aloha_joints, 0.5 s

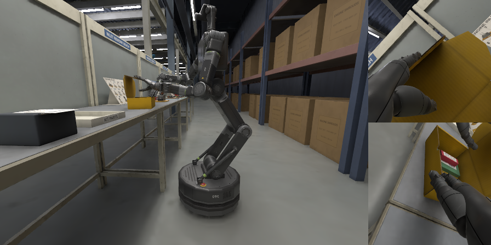R joints 29 51 -39 101 82 -63 -44, 417 -214 878, 2 3 -100, 34 94 3, 30, tips 55 104 74, 28 143 97, 4 155 101, -18 145 97, -40 121 88. L joints 14 12 -42 98 -69 -25 73, 533 3 961, 86 -16 -48, -43 29 -86, 92, tips 11 -40 124, 29 -142 100, 4 -152 103, -18 -143 100, -39 -120 89. Torso joints 366. Base. Camera 272 1312 938, -5 -98 -18, -100 6 -2
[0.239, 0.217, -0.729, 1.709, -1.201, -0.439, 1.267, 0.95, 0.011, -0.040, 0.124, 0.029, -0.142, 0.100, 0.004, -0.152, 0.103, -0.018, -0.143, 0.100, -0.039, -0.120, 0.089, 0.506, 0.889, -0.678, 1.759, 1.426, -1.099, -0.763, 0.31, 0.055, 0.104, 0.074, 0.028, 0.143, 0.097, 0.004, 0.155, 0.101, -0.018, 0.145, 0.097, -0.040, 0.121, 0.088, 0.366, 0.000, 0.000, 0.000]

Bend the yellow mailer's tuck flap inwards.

[0.252, 0.237, -0.749, 1.756, -1.013, -0.496, 1.120, 1.00, 0.011, -0.040, 0.123, 0.022, -0.150, 0.088, 0.004, -0.153, 0.102, -0.018, -0.144, 0.098, -0.040, -0.123, 0.085, 0.518, 0.881, -0.695, 1.751, 1.403, -1.119, -0.747, 0.15, 0.056, 0.104, 0.075, 0.025, 0.143, 0.098, 0.004, 0.145, 0.110, -0.017, 0.144, 0.099, -0.040, 0.122, 0.085, 0.367, 0.000, 0.000, 0.000]
